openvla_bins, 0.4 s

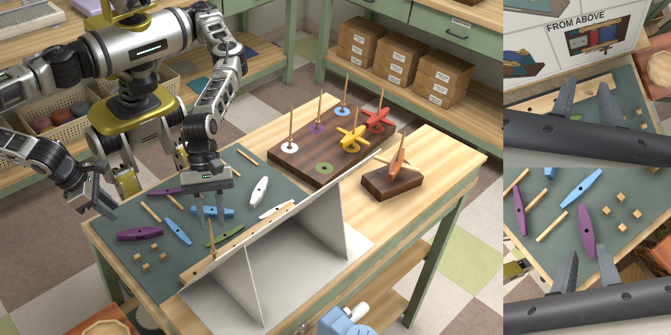R -332 102 1155, 47 59 65, 19 65 -73, 27. L -87 120 1061, 11 98 15, -98 13 -14, 30. Base. Camera 964, 0 -74 -67

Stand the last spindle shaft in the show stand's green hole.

128 128 128 128 128 128 61 128 139 137 128 128 128 69 128 128 128
